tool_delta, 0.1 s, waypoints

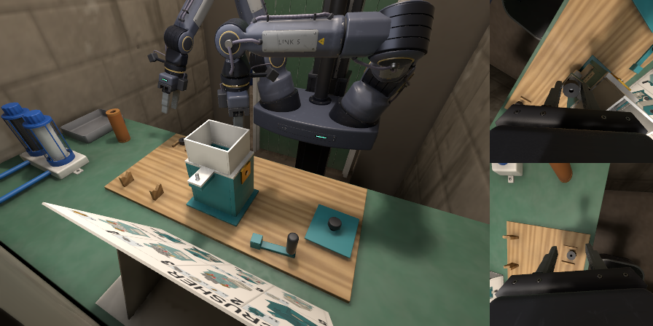R -277 368 772, -31 94 -13, 23 21 95, 54. L -25 329 537, 0 100 0, 12 0 -99, 37. Camera 513, -1 63 77, 100 2 0

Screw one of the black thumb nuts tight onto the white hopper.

R501500501 L498500500500500436500
